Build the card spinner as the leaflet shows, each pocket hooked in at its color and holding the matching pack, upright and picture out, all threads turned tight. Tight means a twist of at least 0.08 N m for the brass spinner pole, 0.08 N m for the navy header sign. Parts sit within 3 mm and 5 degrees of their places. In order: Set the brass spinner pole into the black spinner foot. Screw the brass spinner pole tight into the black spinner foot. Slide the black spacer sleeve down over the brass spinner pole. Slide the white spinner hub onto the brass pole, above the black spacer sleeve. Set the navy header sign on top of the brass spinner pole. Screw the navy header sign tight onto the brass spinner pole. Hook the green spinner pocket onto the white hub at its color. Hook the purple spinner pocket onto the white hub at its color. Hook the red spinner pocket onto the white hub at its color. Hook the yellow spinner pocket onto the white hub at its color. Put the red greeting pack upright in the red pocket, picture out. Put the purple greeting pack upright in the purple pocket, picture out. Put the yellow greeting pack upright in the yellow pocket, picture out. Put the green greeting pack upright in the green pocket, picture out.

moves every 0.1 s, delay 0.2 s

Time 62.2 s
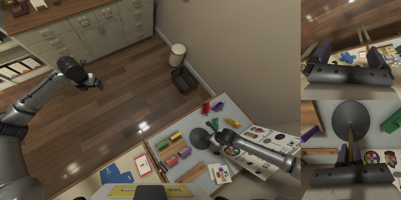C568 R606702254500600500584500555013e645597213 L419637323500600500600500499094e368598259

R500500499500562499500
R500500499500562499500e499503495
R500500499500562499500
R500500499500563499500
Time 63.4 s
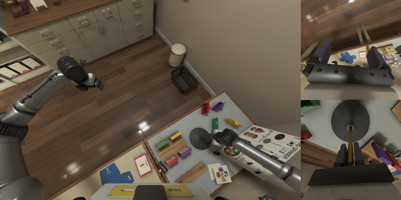C568 R606702254500600500471500404022e642604202 L419637323500600500600500499094e368598259

R500500501500475500500
R501500501500453500500
R500500501500440500500
R500500500500438500500
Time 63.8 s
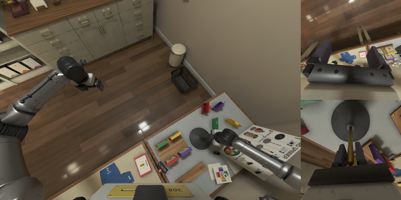C568 R606702254501600500493500400024e642604203 L419637323500600500600500499094e368598259

R500499500499438500500
R500499500499438500500
R500500500500438500500
R500500500500438500500
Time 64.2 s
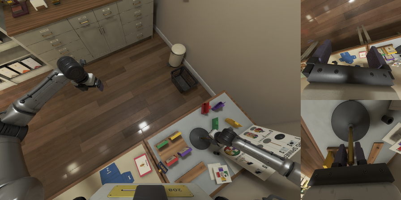C568 R606702254501600500573499431024e644601207 L419637323500600500600500499094e368598259

R500500500499438500500
R500500501499437500500
R500500500499437500500
R500500500500438500500
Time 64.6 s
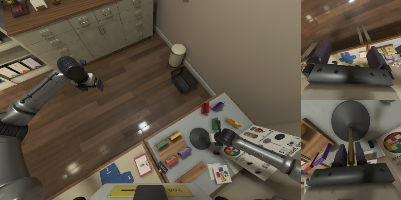C568 R606702254501600500599499513024e645599211 L419637323500600500600500499094e368598259

R500500500500438500500
R500500500499438500500
R500500500499438500500
R500500500500438500500
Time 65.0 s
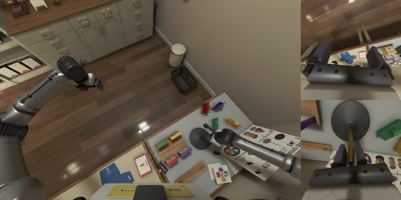C568 R606702254501600500552499585024e645597213 L419637323500600500600500499094e368598259

R500500500500437500500e501494509
R500500500499438500500
R500500501499437500500
R500500499499438500500
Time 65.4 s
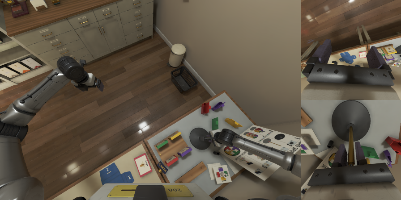C568 R606702254501600500466500594024e645596216 L419637323500600500600500499094e368598259

R500500499500438500500
R500499500500438500500
R500500500500438500500
R500500500499442500476
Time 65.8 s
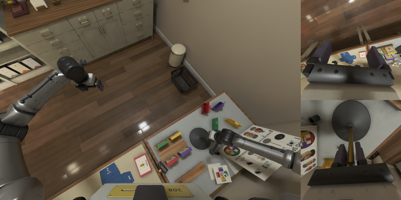C568 R606703254501600500406501533024e646594219 L419637323500600500600500499094e368598259

R500500500499462500500
hold
hold
R500500500500500500500
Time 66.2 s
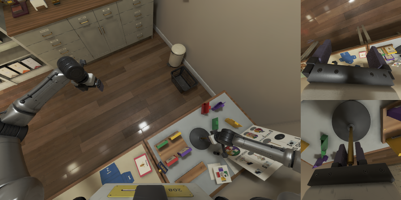C568 R606702254501600500405501468023e646593221 L419637323500600500600500499094e368598259

hold
R500500500500504500500
R500500500500525500500
R500500500501547500500
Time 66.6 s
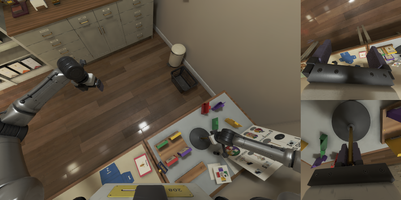C568 R606702254500600500405500468013e646593221 L419637323500600500600500499094e368598259

R500500500501559500500
R499500500501562499500
R500500500501562499500
R500500500501562499500
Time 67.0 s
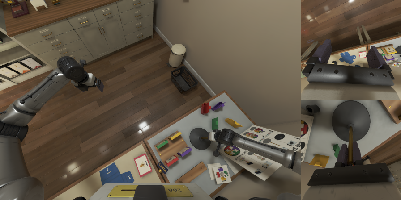C568 R606702254500600500405500533013e646594219 L419637323500600500600500499094e368598259

R500500500501563499500
R500500500501563499500
R500500500500562499500
R500500500500562499500
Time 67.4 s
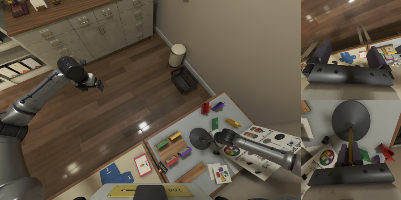C568 R606702254500600500466500594013e645595217 L419637323500600500600500499094e368598259

R500500500500562499500
R500500500500562499500
R500500500500562499500
R500500500500563499500e499503496
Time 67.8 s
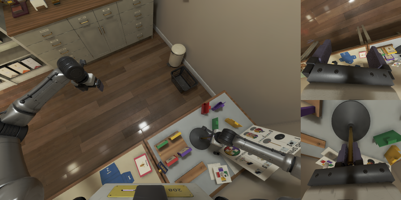C568 R606703254500600500551500586013e645597214 L419637323500600500600500499094e368598259

R500500500500563499500
R500500500500562499500
R500500500500562499500
R500500500500562499500
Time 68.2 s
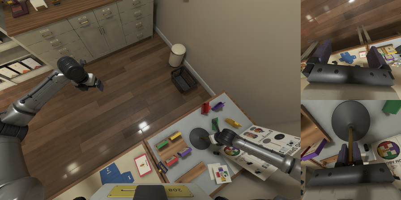C569 R605702255500600500599500515013e645598213 L418637322500600500600500500094e367597257

R500500500500563500500
R500500500500563500500
R500500500500563499500
R500500500500563499500e498506492
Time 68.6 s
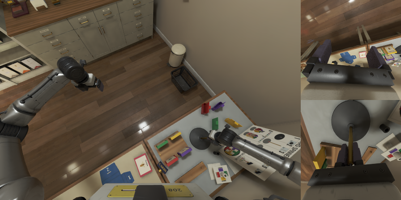C568 R606703254500600500573500432014e644601208 L419637323500600500600500499094e368598259

R500501500500563499500
R500501500500559500500
R500501499500539500500
hold
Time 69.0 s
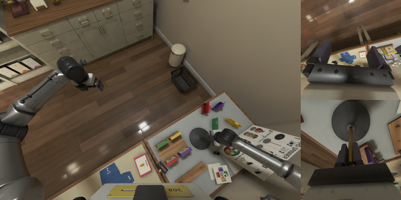C568 R606702254501600500494500400013e643603205 L419637323500600500600500499094e368598259

hold
hold
R500501499500501500513
hold
hold
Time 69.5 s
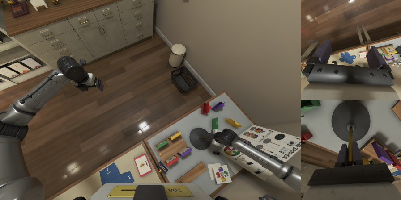C568 R606702254501600500471500404013e642605203 L419637323500600500600500499094e368598259

R500500500
hold
hold
hold
hold
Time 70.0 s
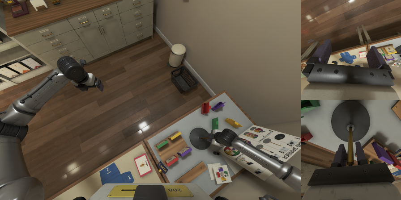C568 R606703254501600500471500404026e642605202 L419637323500600500600500499094e368598259

R500496500
R500491500
R500483500
R500477500
R501470499500499499500
R503468496499498497525
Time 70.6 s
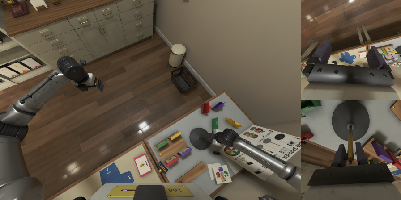C568 R606699254501600500471500404026e643602203 L419637323500600500600500499094e368598259

R508471489498495492500
R513477483497493486500
R518488474496490479500
R522500470495487475500
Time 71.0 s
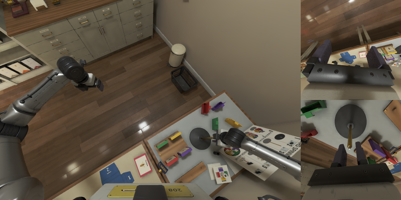C568 R607687252506600499474500403026e648590205 L419637323500600500600500499094e368598259

R522515468496486474500
R522528470498487475500
R520542473499488477500
R518552475500489479500
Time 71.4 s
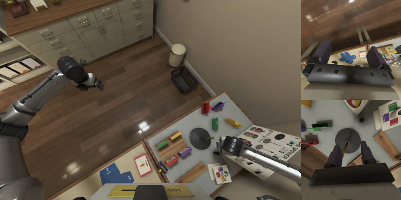C568 R615686241538592497491500400051e647591203 L419637323500600500600500499094e368598259

R515557478501490481500e472552482
R513557480501491483500e469549486
R511551485501493485500e470543490
R508543487501494489500e473536493
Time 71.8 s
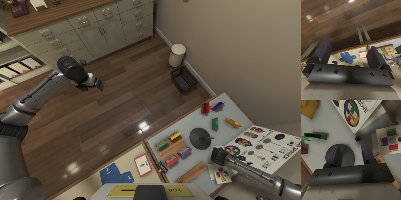C568 R623705230564577504507500400051e638610194 L419637323500600500600500499094e368598259

R505531492501496493500
R503519496501498497500
R501508499
R500503499500500500500
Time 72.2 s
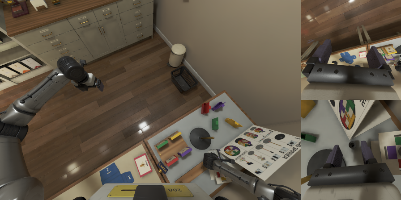C568 R627723225575565511515499401051e628625192 L419637323500600500600500499094e368598259

hold
R500500500
R501500500
R503503501
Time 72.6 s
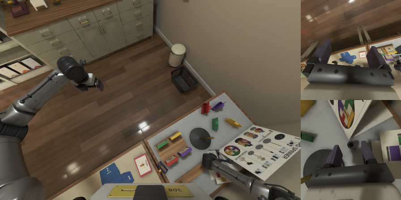C568 R627725224576564512516500401051e626627191 L419637323500600500600500499094e368598259

R505507501
R508513502
R511518502
R512520503
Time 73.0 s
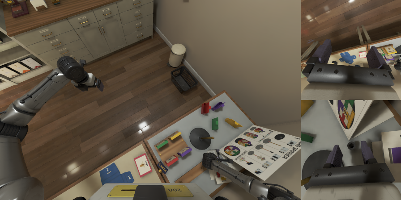C568 R628727225576564512516500401051e626627192 L419637323500600500600500499094e368598259

R512519503
R509514502
R506509500
R503504500
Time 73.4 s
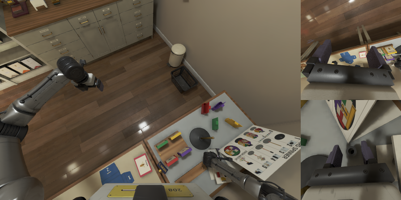C568 R634735226576564512516500401051e622631193 L419637323500600500600500499094e368598259

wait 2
R500500500500500500460
R500500500500500500460
R500500500500500500460
hold
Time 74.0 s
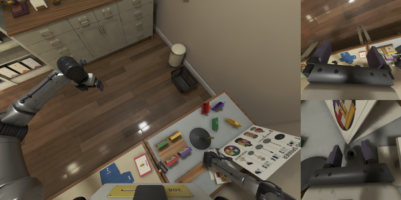C568 R635737226576564512516500401051e621633193 L419637323500600500600500499094e368598259

R500500500500500500460
R500500500500500500462
hold
hold
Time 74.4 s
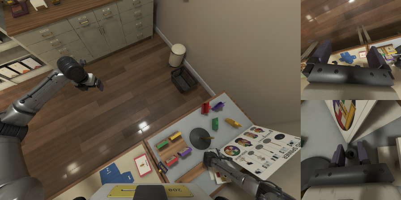C568 R635737226576564512516500401029e621633193 L419637323500600500600500499094e368598259

hold
hold
R500496500
R500491500
R500482500e513487500
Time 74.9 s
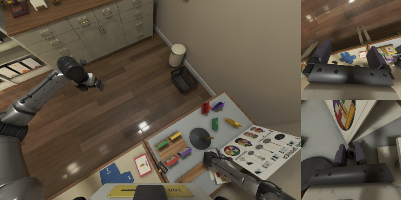C568 R635737226576564512516500401024e621633193 L419637323500600500600500499094e368598259

R500474500e518481500
R500463501500499500500e524473499
R498454503500497500500e527467499
R494447508500492499500e528462502
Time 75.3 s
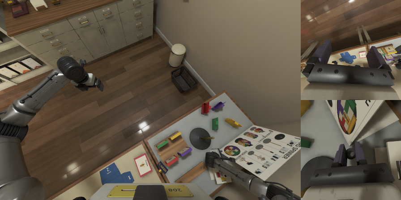C568 R634728226576564512516500401024e626628193 L419637323500600500600500499094e368598259

R489444514500487499500
R483444521500481500500
R479445526500476500500
R476447529500472499500
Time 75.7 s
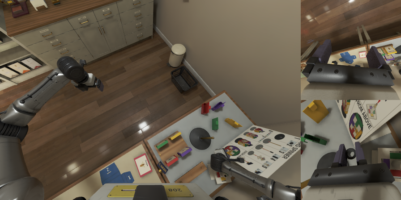C568 R631706230573564522529500404024e637613194 L419637323500600500600500499094e368598259

R473449531500470499500
R470456534501468500500
R468465536501466500500
R468478534500466500500
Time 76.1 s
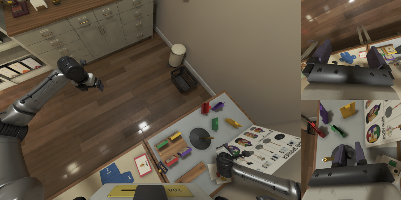C568 R621685242559564548564499423024e645597198 L419637323500600500600500499094e368598259

R471489530500470500500
R480498520500479500500
R488502512500487500500
R494503505
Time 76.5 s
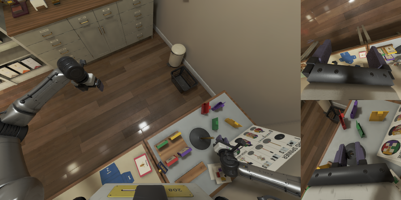C568 R609677255533564569590499457024e648589202 L419637323500600500600500499094e368598259

R498501502500498500500
hold
R501500500
R500501500
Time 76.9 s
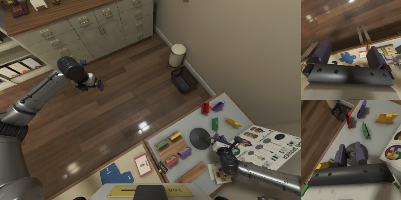C568 R607677257528564571594499465024e648590203 L419637323500600500600500499094e368598259

R500503500
R501507500501500501500
R501512501
R501516500
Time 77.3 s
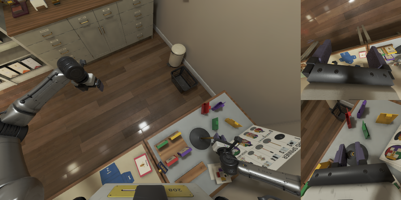C568 R607678257528564572594499465024e647590203 L419637323500600500600500499094e368598259

R500521500
R500527500e493521498
R500537500
R500545501
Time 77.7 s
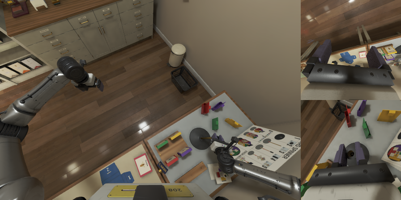C568 R607686257527564572594500465024e646595201 L419637323500600500600500499094e368598259

R500550499
R500552500
R500552500
R500550500e475535500
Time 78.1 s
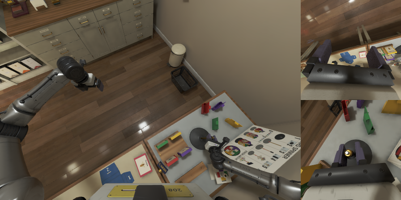C568 R607704257527564572594500465024e640609199 L419637323500600500600500499094e368598259

R500543499e477530502
R500535500e481524502
R500524499
R500514500
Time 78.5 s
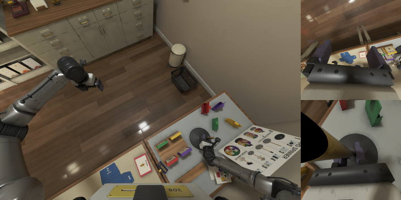C569 R607724258526564573594500466024e630623200 L417637322500600500600500500094e367597257

R500507500
hold
hold
R500500500500500500518
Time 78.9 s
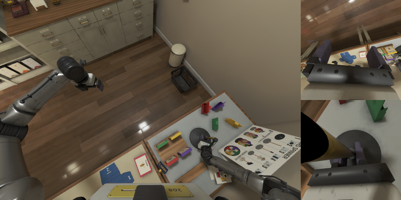C568 R607730257527564572594500465024e625629199 L419637323500600500600500499094e368598259

hold
hold
hold
hold
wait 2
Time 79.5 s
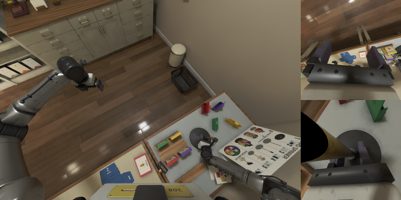C568 R607730257527564572594500465041e625629199 L419637323500600500600500499094e368598259

hold
R499498497
R498495494
R497492489
R495488484
R494484479499500500500
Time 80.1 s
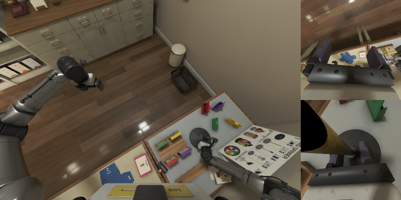C568 R606729256527564572594500465042e626628198 L419637323500600500600500499094e368598259

R495482473497500501513
R501481468494500502500
R506481463490500504500
R514482457484500506500e526460503
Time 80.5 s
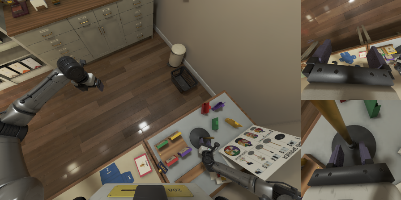C568 R604723248527565571594500465042e630623194 L419637323500600500600500499094e368598259

R520482452479500507500
R525482449476500508500
R525484447475500509500
R526487445474500510500
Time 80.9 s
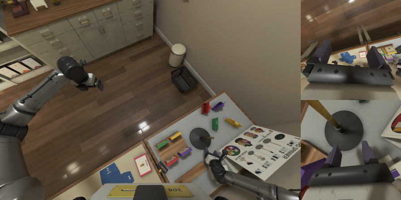C568 R609715230521581555593500464055e640607194 L419637323500600500600500499094e368598259

R526490446474500509500
R524494451477500508500
R520497459481500507500
R514500469485500506500
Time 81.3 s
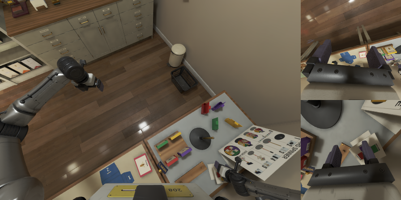C568 R619709208509597523594500465055e647589198 L419637323500600500600500499094e368598259

R509501480490500504500
R504501491
hold
hold
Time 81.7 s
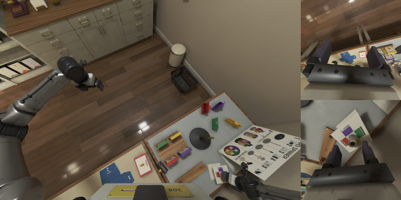C568 R625708194500600501594500465055e649584200 L419637323500600500600500499094e368598259

hold
R500506500
R500513500
R500522500
R500527500
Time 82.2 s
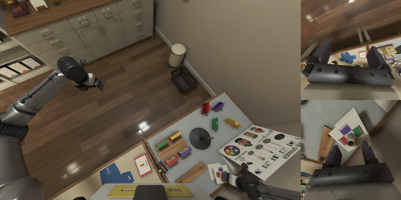C568 R626709193500600500594500465055e649585200 L419637323500600500600500499094e368598259

R500524500
R500517500
R500508500
hold
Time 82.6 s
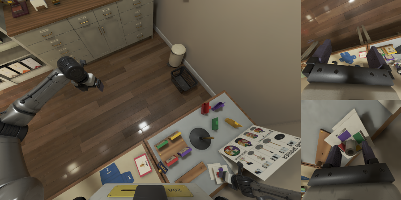C568 R625719194500600500593500465055e646594198 L419637323500600500600500499094e368598259

hold
R501500500500500500460
R501500500500500500460
R500500500500500500460
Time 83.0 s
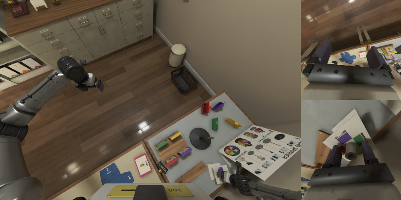C568 R625721194500600500594500465055e645596197 L419637323500600500600500499094e368598259

hold
hold
R500500500500500500460
R500500500500500500461
